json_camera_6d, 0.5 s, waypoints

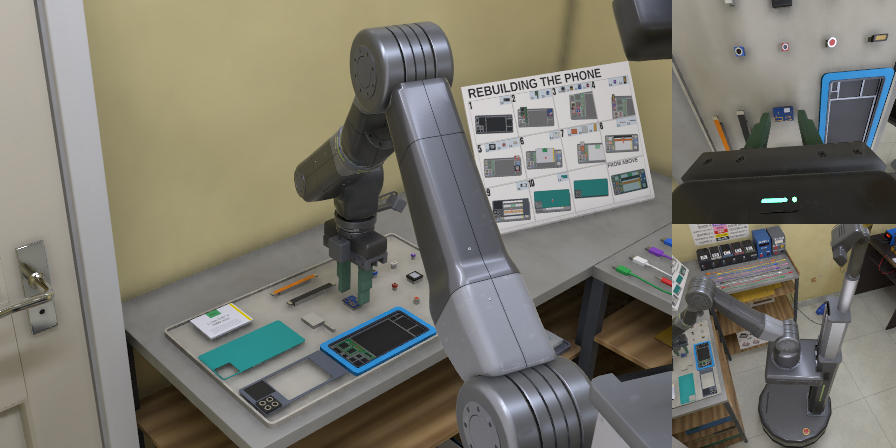R 31 114 1515, -1 88 48, 65 37 -67, 39. Base. Camera 866, 1 -88 -48
{"arm": {"position": [0.031, 0.114, 1.515], "rotation": [0.762, -0.305, 0.571, 0.647, 0.370, -0.666], "gripper": 0.039}, "base": [0.000, 0.000, 0.000]}

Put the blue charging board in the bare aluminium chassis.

{"arm": {"position": [0.031, 0.125, 1.521], "rotation": [0.763, -0.305, 0.570, 0.646, 0.371, -0.667], "gripper": 0.039}, "base": [0.001, 0.000, 0.000]}
